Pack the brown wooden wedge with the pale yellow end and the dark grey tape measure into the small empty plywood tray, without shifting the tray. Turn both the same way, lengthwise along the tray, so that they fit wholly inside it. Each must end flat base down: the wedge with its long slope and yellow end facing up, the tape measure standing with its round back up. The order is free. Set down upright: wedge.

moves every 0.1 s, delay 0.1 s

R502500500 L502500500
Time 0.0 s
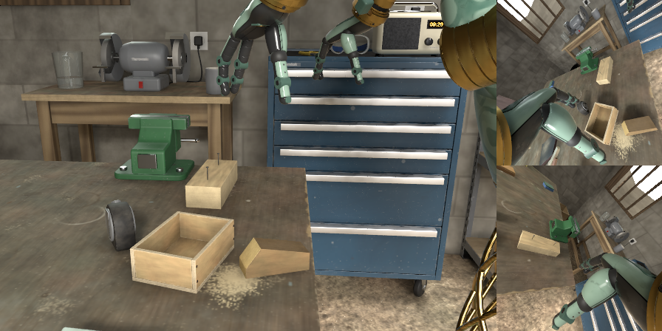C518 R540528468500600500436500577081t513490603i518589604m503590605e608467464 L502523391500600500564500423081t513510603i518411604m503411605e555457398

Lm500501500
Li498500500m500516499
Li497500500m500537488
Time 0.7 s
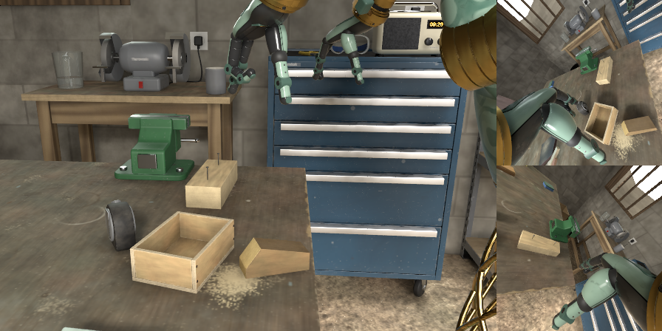C518 R541528468500600500436500577081t513490603i518589604m503590605e608467464 L502523391500600500564500423062t513510603i514411604m505461573e555457398

Lm500502494
Lt500499500i499501500m500500496
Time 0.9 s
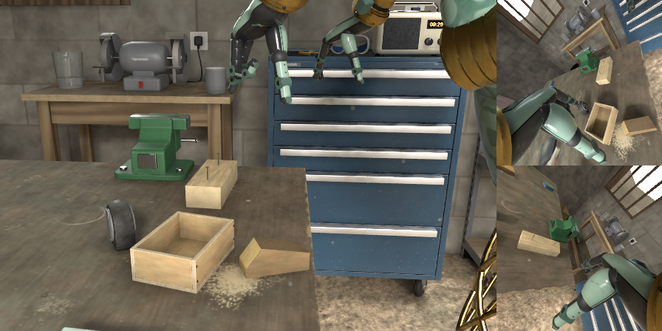C518 R541528468500600500436500577081t513490603i518589604m503590605e608467464 L502523391500600500564500423060t513510603i513411604m505463566e555457398

L502503501500501500500t500496501i500505501
L503509502500503500500t500494501i500504501
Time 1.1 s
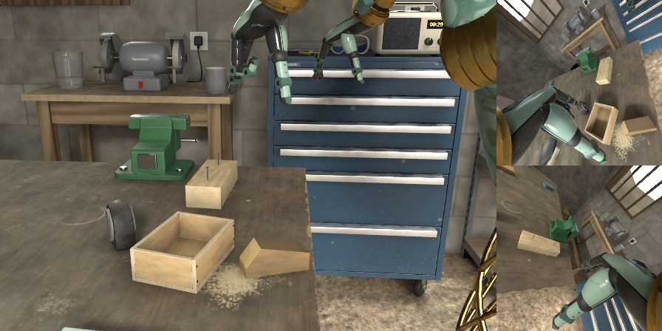C518 R541528468500600500436500577081t513490603i518589604m503590605e608467464 L502523391500600500564500423059t513510603i513412604m505464563e555457398

L504520505500508500500t500494501i500505501
L506532509500512501500t500491502i500508502m500500498
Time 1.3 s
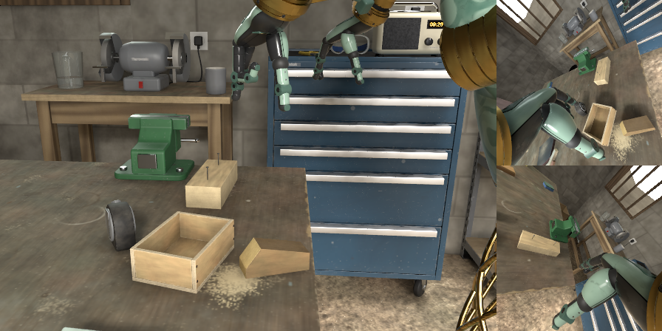C518 R541528468500600500436500576081t513490603i518589604m503590605e608467464 L502526392500600500561500421054t513506604i513415605m505463563e554457398

L507541512500514501500t500499500i500501500m501500500
L508547513500516500500i500499500
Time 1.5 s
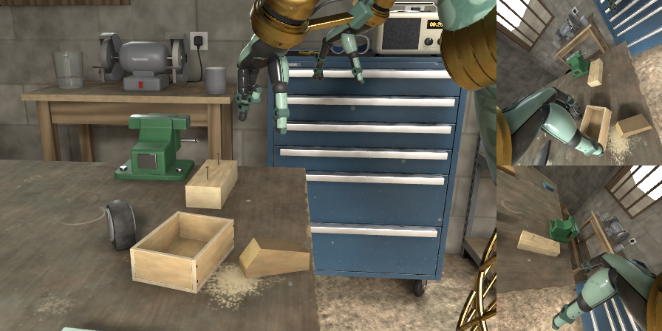C518 R541528468500600500436500576081t513490603i518589604m503590605e608467464 L503534394500600500553500415048t513502605i513420606m505463562e549457397

L508550513500516500500m500500501
L508551513500514500500
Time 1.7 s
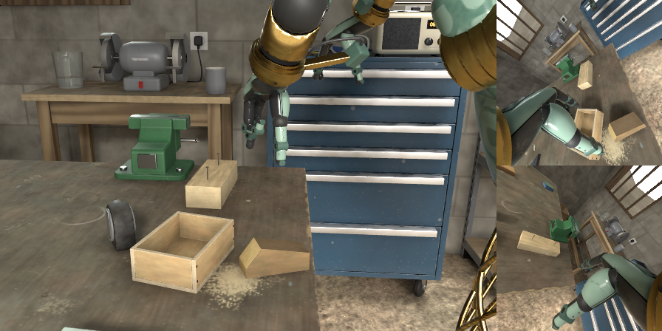C518 R540528468500600500436500576081t513490603i518589604m503590605e608467464 L505546397500600500542500409050t513503605i513418606m506463562e542460396

L508547511500511500500
L507541508500508501500
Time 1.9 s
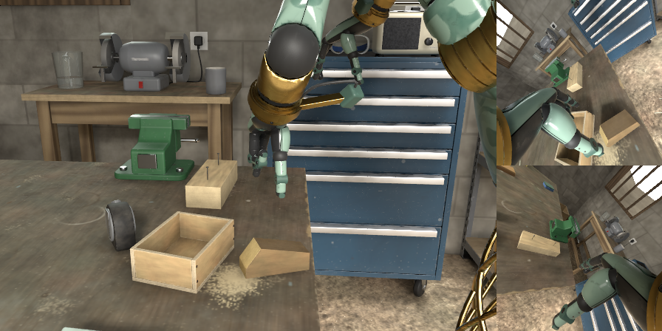C518 R540528468500600500436500576081t513490603i518589604m503590605e608467464 L506557400501600500533500406051t513504604i513417606m505463562e532465395

L505531506
L503520503500502501500
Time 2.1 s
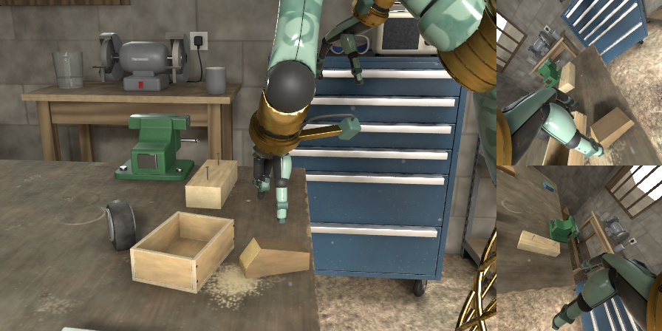C518 R540528468500600500436500576081t513490603i518589604m503590605e608467464 L507566401500600500528500404051t513504604i513417606m505463562e525472396

L503510501
hold
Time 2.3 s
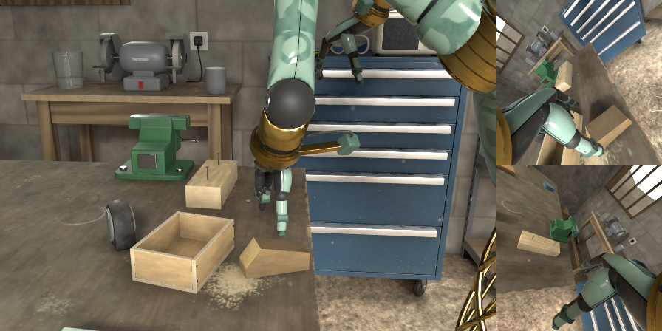C518 R540528468500600500436500576081t513490603i518589604m503590605e608467464 L507569402500600500527500404051t513504604i513417606m505463562e522476396

hold
hold
hold
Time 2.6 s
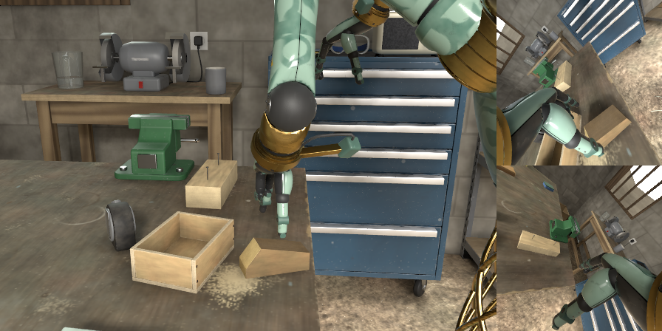C518 R541528468500600500436500576081t513490603i518589604m503590605e608467464 L508570402499600500527500404051t513504604i513417606m505463562e521476396

hold
L502499500
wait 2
L502501500t500499500
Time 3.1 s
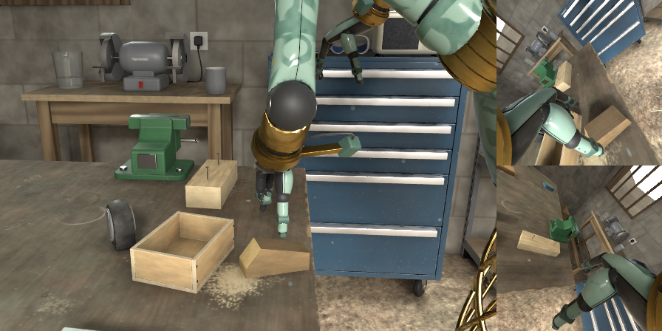C518 R541528468500600500436500576081t513490603i518589604m503590605e608467464 L508569402499600500527500404051t513504604i513417606m505463562e521476396

L502506500t500490500i500508500
L502513500501500499500t500488500i500511500
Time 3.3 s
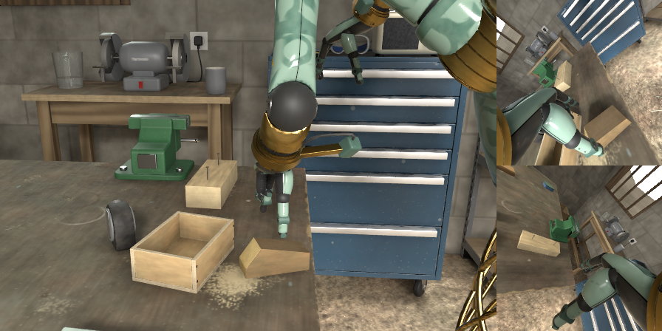C518 R541528468500600500436500576081t513490603i518589604m503590605e608467464 L508570402499600500527500404050t513503604i513418606m505463562e521476396

L501520500t500488500i500510500
L501523501t500489500i500509500
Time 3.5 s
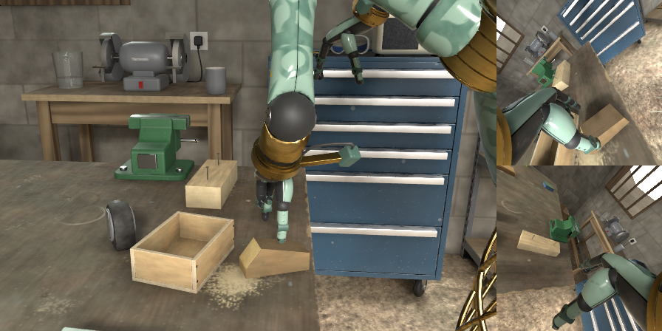C518 R541528468500600500436500576081t513490603i518589604m503590605e608467464 L508574402500600500527500404037t513495605i513426606m505463562e519479396

L502519500t500489500i500510500
L502512500t500490500i500510500
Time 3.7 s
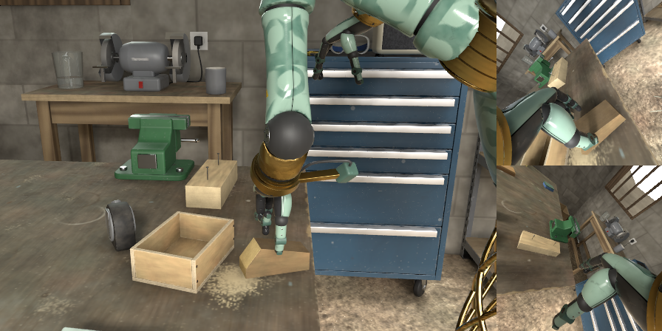C518 R540528468500600500436500576081t513490603i518589604m503590605e608467464 L508579403501600500527500404029t513489605i513431606m505463562e516484396

L502505500t500502500i500505500
Lt500497499i500506499m500500499
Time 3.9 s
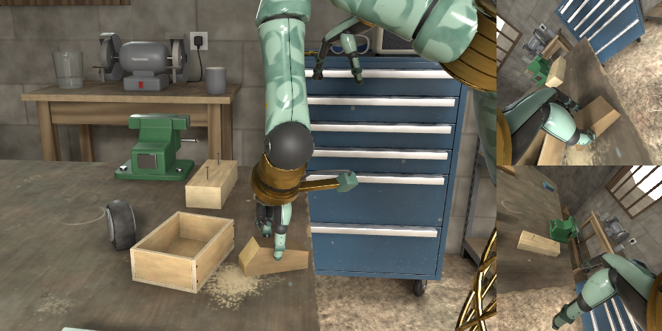C518 R540528468500600500436500576081t513490603i518589604m503590605e608467464 L508581403501600500527500404022t513484605i513436606m505463562e515487396

Lt500489497i501512497m500500497
Lt501481496i502518495
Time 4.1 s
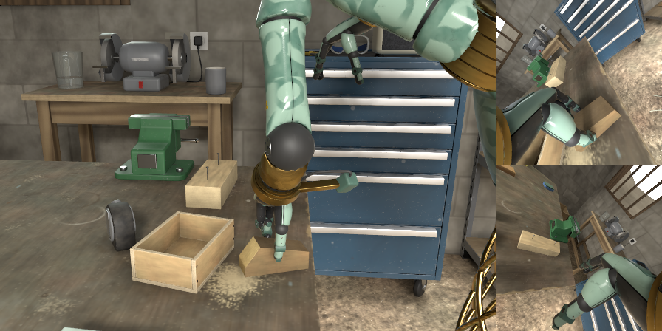C518 R541528468500600500436500576081t513490603i518589604m503590605e608467464 L508581403500600500527500404021t513485604i513438605m505463561e515487396

Lt501482496m500500497
Lt501481496i502518495m500500497
Li502518495
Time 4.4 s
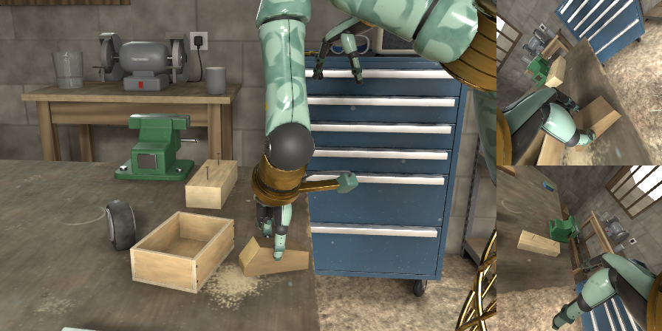C518 R540528468500600500436500576081t513490603i518589604m503590605e608467464 L508581403500600500527500404020t513484604i513439605m505463559e515487396

Lm500500497
hold
hold
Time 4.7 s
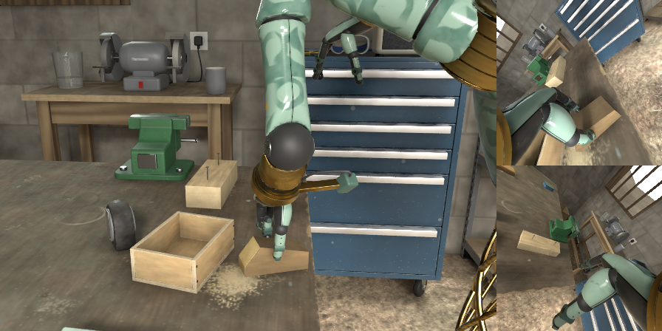C518 R541528468500600500436500576081t513490603i518589604m503590605e608467464 L508581403500600500527500404020t513484604i513439605m505463556e515487396

L501493500t502481495m500500498
L501485500500499500500
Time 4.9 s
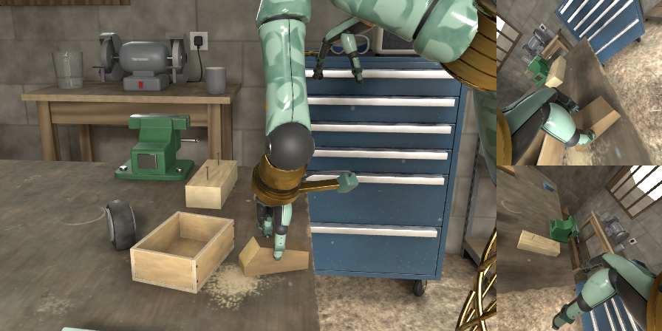C518 R540528468500600500436500576081t513490603i518589604m503590605e608467464 L508581403501600500527500404020t513484604i513439605m505463556e515487396

L500472500500498500500
L497463500500496500500m500499498
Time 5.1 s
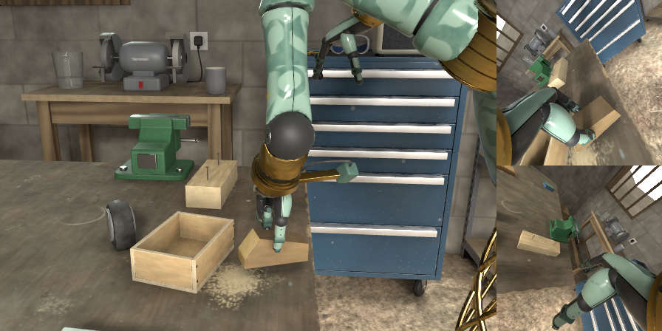C518 R540528468500600500436500576081t513490603i518589604m503590605e608467464 L508576403501600500528500404020t513483604i513439605m505463554e516484396

L488468501500488500500
L478478501500480500500
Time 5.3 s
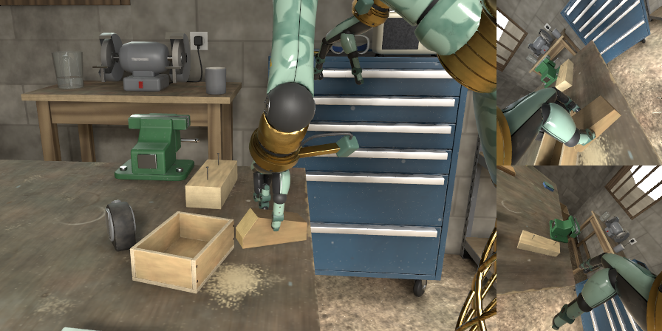C518 R541528468500600500436500576081t513490603i518589604m503590605e608467464 L506568403500600500533500405020t513483604i513439605m505463553e521476396

L473489502500476501500
L471496502500475501500
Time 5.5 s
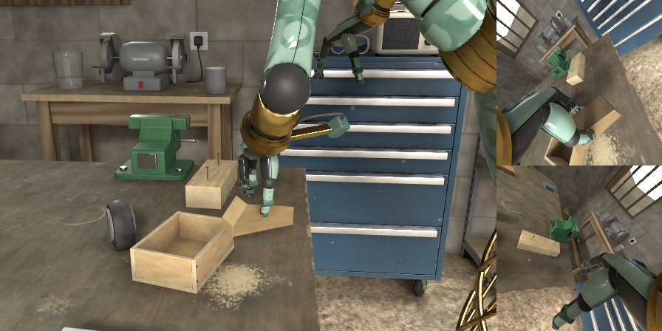C518 R541528468500600500436500577081t513490603i518589604m503590605e608467464 L500564403500600500548500412020t513483604i513439605m505462553e525472396

L471499502500475500500
L472500502500475500500
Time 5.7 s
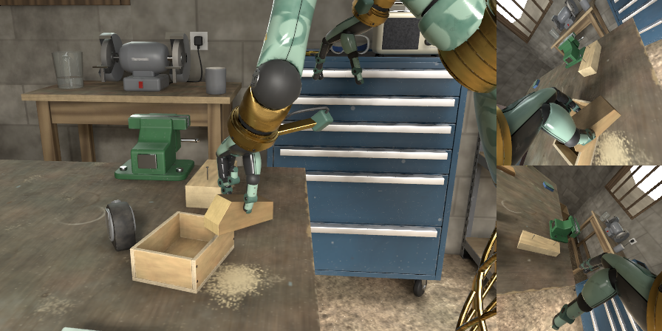C518 R540528468500600500436500577081t513490603i518589604m503590605e608467464 L494564404500600500564500423020t513483604i513439605m505462553e525472396

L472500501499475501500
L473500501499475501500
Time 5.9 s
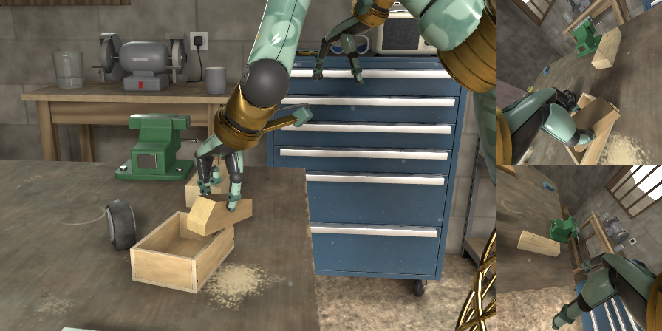C518 R540528468500600500436500576081t513490603i518589604m503590605e608467464 L487564404501600500577500437020t513483604i513439605m505462553e526472398

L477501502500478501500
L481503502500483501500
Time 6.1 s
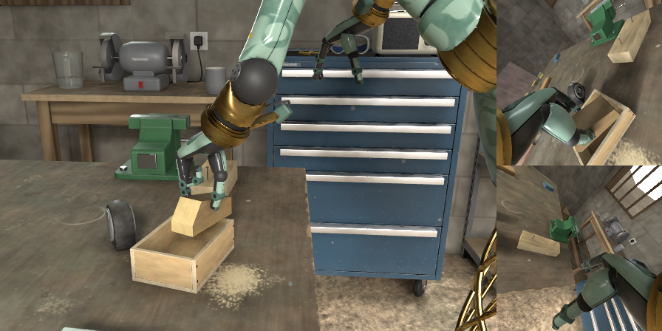C518 R541528468500600500436500576081t513490603i518589604m503590605e608467464 L481564404501600500588500452020t513483604i513439605m505462553e526473400

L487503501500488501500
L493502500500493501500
